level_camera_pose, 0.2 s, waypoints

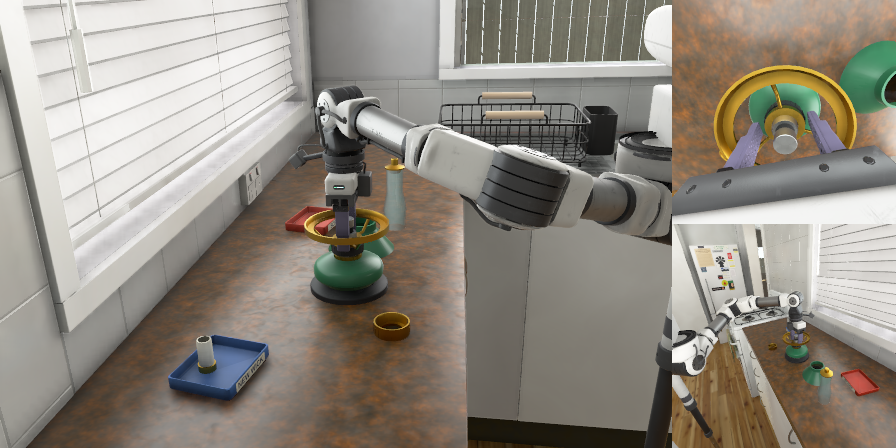R 2 414 1021, 0 100 0, 17 0 99, 64. Base. Camera 513, -1 36 93, 100 4 0
R500603505500600500517500599064 B500500500

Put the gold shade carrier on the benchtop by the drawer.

R500603505500600500516500599039
